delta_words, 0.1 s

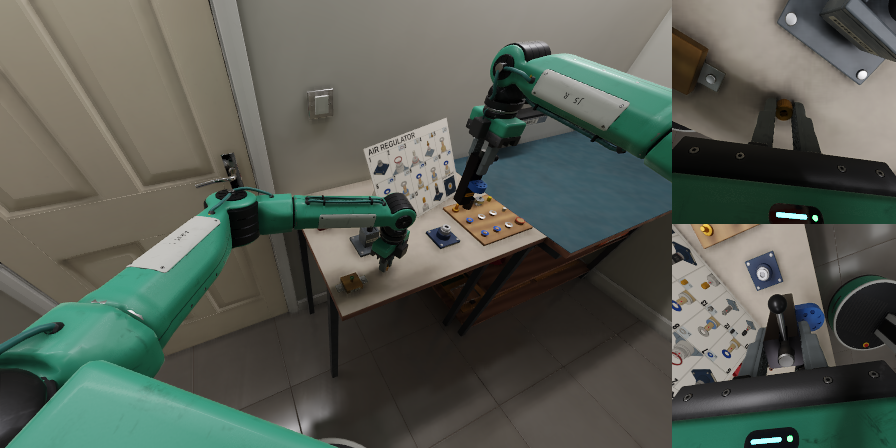R 338 317 546, 0 100 0, 23 0 -97, 32. L 147 608 473, -1 100 0, 70 1 71, 18. Base. Camera 625, 0 68 73, 100 0 0

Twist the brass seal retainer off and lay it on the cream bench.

R up 1 close 11 L right 0 tipaway 0 open 10 B500500500
